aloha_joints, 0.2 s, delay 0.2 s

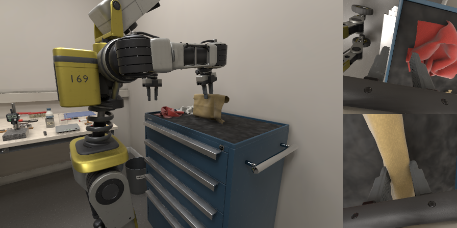R joints 96 1 -86 57 -98 89 -35, 572 17 533, 23 0 -97, 97 0 23, 32. L joints 95 70 -86 124 -84 96 -35, 351 273 506, 0 0 -100, 100 1 0, 35. Torso joints 484. Base. Camera -117 -626 614, 55 81 -20, 83 -56 0
[1.656, 1.224, -1.507, 2.171, -1.462, 1.673, -0.612, 0.32, 1.672, 0.024, -1.504, 0.995, -1.718, 1.548, -0.603, 0.29, 0.484, 0.000, 0.000, 0.000]

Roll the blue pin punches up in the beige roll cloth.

[1.656, 1.225, -1.506, 2.173, -1.462, 1.673, -0.611, 0.32, 1.609, 0.082, -1.515, 1.155, -1.694, 1.562, -0.500, 0.25, 0.484, 0.000, 0.000, 0.000]
